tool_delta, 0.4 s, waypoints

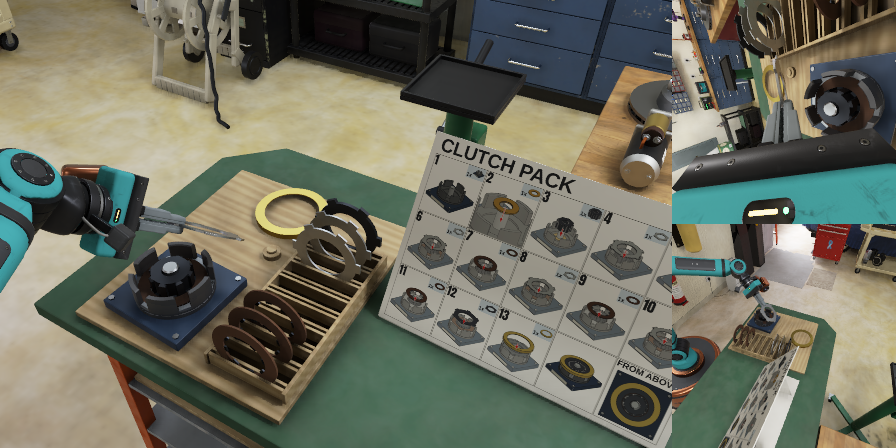R -238 555 645, 59 63 50, -27 74 -62, 3. Base. Camera 1629, -1 65 76, 100 1 0

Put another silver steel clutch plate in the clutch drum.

R476567481558483518497 B500500500
